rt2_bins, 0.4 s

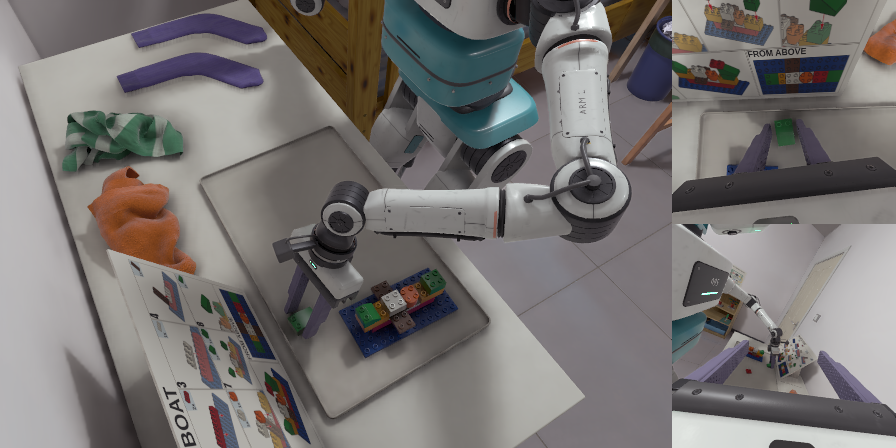R 347 -195 396, 21 97 -7, 91 -17 38, 128. L 549 329 27, 36 5 -93, 13 -99 0, 46. Base. Camera 668 667 814, -28 -50 -82, -88 48 0

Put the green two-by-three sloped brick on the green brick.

0 128 128 128 128 128 128 0 128 128 125 128 128 128 243 128 128 128
